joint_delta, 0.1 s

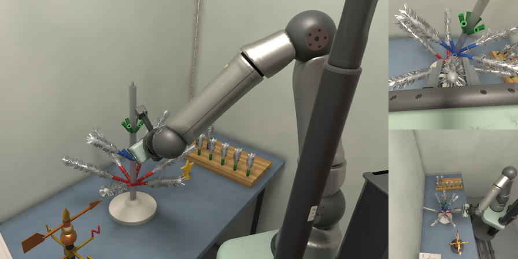R joints -32 11 37 131 -94 53 106, 376 355 312, 85 12 -51, 34 -87 36, 31. Torso joints 547. Base. Camera -441 520 787, 83 -33 -45, -33 -94 8

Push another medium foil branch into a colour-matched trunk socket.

R502501499499498498499496
